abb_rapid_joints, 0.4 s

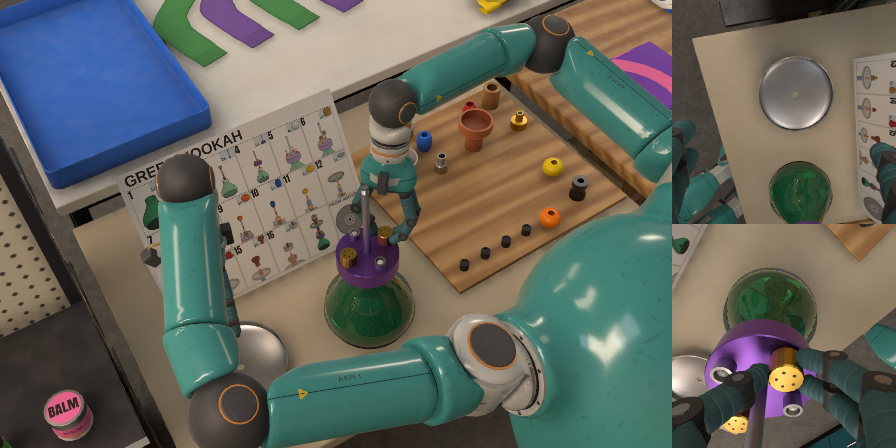R joints 132 34 -74 93 -68 83 53, 414 108 212, -13 19 -97, -82 -57 0, 19, tips 0 -19 145, 12 17 147, -12 18 147. L joints 131 103 -81 103 -70 103 10, 453 404 274, 1 0 -100, 93 -36 1, 126, tips 0 75 145, 12 -74 147, -12 -74 147. Torso joints 348. Base. Camera -228 661 1231, 53 -37 -76, -63 -78 -5
T_ROB_R: MoveAbsJ [131.7,33.9,-74.2,92.7,-67.7,82.7,53.4], vmax, fine, tool0;
T_ROB_R: g_MoveTo 19.2;
T_ROB_R: Set_thumb [0.0,-18.7,145.3];
T_ROB_R: Set_index [11.5,17.1,146.6];
T_ROB_R: Set_middle [-11.5,18.1,146.7];
T_ROB_L: MoveAbsJ [131.4,103.1,-81.2,103.1,-70.4,103.3,9.8], vmax, fine, tool0;
T_ROB_L: g_MoveTo 126.1;
T_ROB_L: Set_thumb [0.0,75.1,145.4];
T_ROB_L: Set_index [11.5,-74.0,146.6];
T_ROB_L: Set_middle [-11.5,-74.0,146.6];
Set_torso [347.6];
Set_base [0.0,0.0,0.0];

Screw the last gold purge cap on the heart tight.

T_ROB_R: MoveAbsJ [138.5,37.7,-81.1,104.0,-74.5,73.0,112.6], vmax, fine, tool0;
T_ROB_R: g_MoveTo 3.5;
T_ROB_R: Set_thumb [0.0,-9.5,142.0];
T_ROB_R: Set_index [11.5,10.8,144.4];
T_ROB_R: Set_middle [-11.5,10.8,144.5];
